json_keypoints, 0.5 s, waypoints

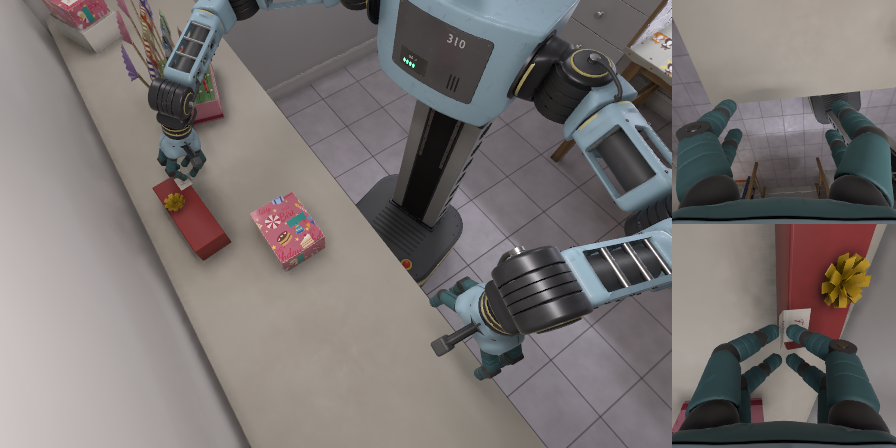R 560 -373 927, 25 -12 -96, 95 -15 26, 6, tips 19 -12 130, 19 10 130, -19 10 129, -19 -10 129. L 489 337 1113, 0 0 -100, -36 -93 0, 100, tips 19 58 131, 19 -58 131, -19 -58 131, -19 58 131. Base. Camera 683 261 1680, -31 -30 -90, -67 75 -2
{"right": {"points": [529.9, -359.0, 1042.5, 547.5, -371.1, 923.7, 571.8, -374.8, 930.4], "thumb": [18.7, -11.5, 130.0], "index": [18.6, 10.2, 129.6], "middle": [-18.6, 9.8, 129.5], "ring": [-18.6, -10.1, 129.5]}, "left": {"points": [488.8, 337.3, 1233.2, 467.5, 281.3, 1113.3, 510.9, 392.6, 1113.1], "thumb": [18.6, 58.0, 131.2], "index": [18.6, -57.7, 131.3], "middle": [-18.6, -57.8, 131.5], "ring": [-18.6, 57.8, 131.2]}, "base": [0.0, 0.0, 0.000]}

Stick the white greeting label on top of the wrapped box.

{"right": {"points": [527.9, -358.4, 1041.8, 548.1, -370.9, 923.7, 567.2, -373.8, 929.0], "thumb": [18.7, -7.2, 131.3], "index": [18.6, 7.6, 131.0], "middle": [-18.6, 7.3, 130.9], "ring": [-18.6, -7.5, 130.9]}, "left": {"points": [488.7, 337.3, 1233.2, 467.3, 281.0, 1113.4, 510.9, 392.8, 1113.1], "thumb": [18.6, 58.2, 131.2], "index": [18.6, -58.2, 131.2], "middle": [-18.6, -57.8, 131.3], "ring": [-18.6, 58.2, 131.1]}}
